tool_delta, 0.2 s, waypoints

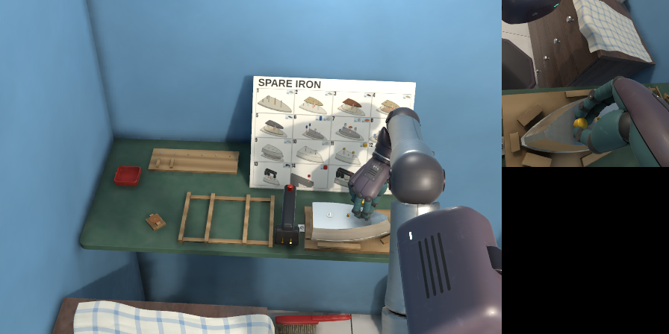R 287 1094 1035, 0 100 1, -70 1 -72, 9, tips 15 34 124, 24 58 125, 5 58 125, -10 43 56, -22 42 51. Base. Camera 2014, 0 67 74, 100 0 0

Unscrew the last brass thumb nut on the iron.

R499500500499501479501t500498500i500502500m500502500r500500500l500500500 B500500500
